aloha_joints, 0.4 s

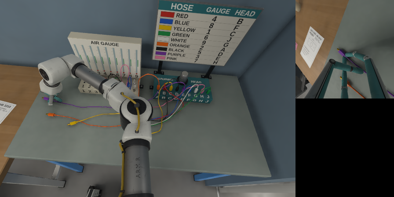R joints 90 -1 -88 59 -83 60 -27, 609 306 15, 6 51 -86, -11 -85 -51, 34, tips 0 53 154, 8 4 200, -7 3 200. Torso joints 262. Base. Camera 236 -191 692, 54 -1 -84, 7 -100 6
[1.571, -0.014, -1.536, 1.030, -1.456, 1.056, -0.470, 0.19, 0.000, 0.053, 0.154, 0.008, 0.004, 0.200, -0.007, 0.003, 0.200, 0.262, 0.000, 0.000, 0.000]

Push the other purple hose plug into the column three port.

[1.681, -0.130, -1.530, 0.816, -1.379, 1.306, -0.694, 0.11, 0.000, 0.054, 0.154, -0.003, 0.004, 0.197, 0.005, 0.002, 0.196, 0.262, 0.000, 0.000, 0.000]
